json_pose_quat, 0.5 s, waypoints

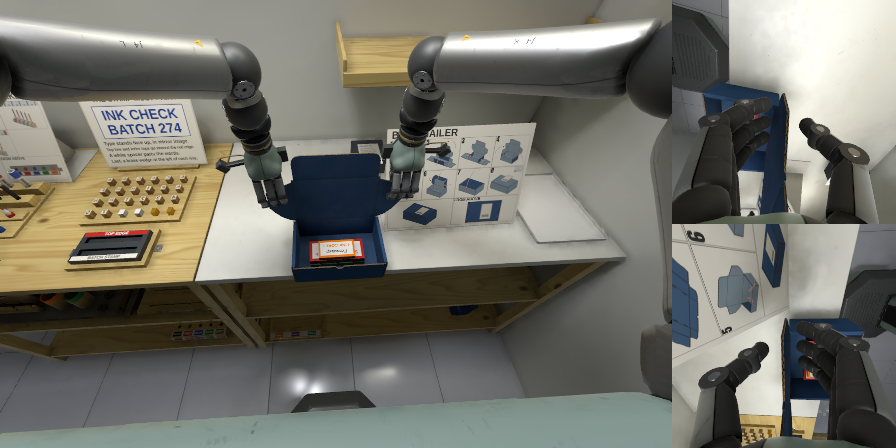R 627 -187 192, 5 4 -100, -100 -6 -5, 32, tips 0 -27 145, 23 23 146, 0 23 147, -23 24 146. L 614 124 198, 7 -3 -100, 99 16 6, 33, tips 0 27 145, 23 -23 146, 0 -23 146, -23 -24 146. Base. Head -3 52. Camera 133 -4 677, 62 -3 -79, -5 -100 0
{"right": {"position": [0.627, -0.187, 0.192], "rotation": [0.030, -0.728, 0.685, -0.006], "gripper": 0.032, "thumb": [0.000, -0.027, 0.145], "index": [0.023, 0.023, 0.146], "middle": [0.000, 0.023, 0.147], "ring": [-0.023, 0.024, 0.146]}, "left": {"position": [0.614, 0.124, 0.198], "rotation": [0.036, 0.650, 0.759, 0.009], "gripper": 0.033, "thumb": [0.000, 0.027, 0.145], "index": [0.023, -0.023, 0.146], "middle": [0.000, -0.023, 0.146], "ring": [-0.023, -0.024, 0.146]}, "base": [0.000, 0.000, 0.000], "head": [-0.054, 0.900]}

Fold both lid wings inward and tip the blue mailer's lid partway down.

{"right": {"position": [0.613, -0.183, 0.193], "rotation": [0.024, -0.636, 0.771, 0.007], "gripper": 0.016, "thumb": [0.000, -0.020, 0.144], "index": [0.023, 0.015, 0.146], "middle": [0.000, 0.013, 0.147], "ring": [-0.023, 0.016, 0.146]}, "left": {"position": [0.600, 0.121, 0.197], "rotation": [0.029, 0.560, 0.828, -0.010], "gripper": 0.019, "thumb": [0.000, 0.020, 0.145], "index": [0.023, -0.013, 0.146], "middle": [0.000, -0.016, 0.146], "ring": [-0.023, -0.016, 0.146]}, "head": [-0.056, 0.901]}
